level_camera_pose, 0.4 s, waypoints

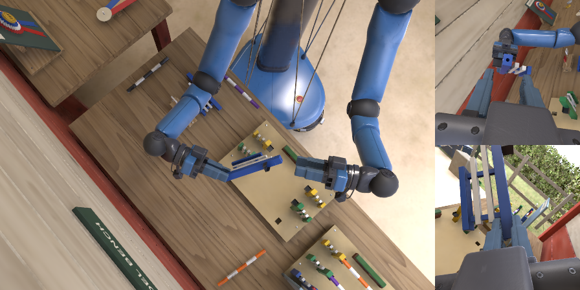R 25 1183 131, 91 6 -40, -24 -72 -65, 15. L 233 1104 145, -97 12 22, 24 72 65, 40. Base. Camera 1506, 0 98 18, 100 0 0
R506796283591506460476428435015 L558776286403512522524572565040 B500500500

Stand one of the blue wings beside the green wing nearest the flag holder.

R506796283591505460476428435000 L547777289
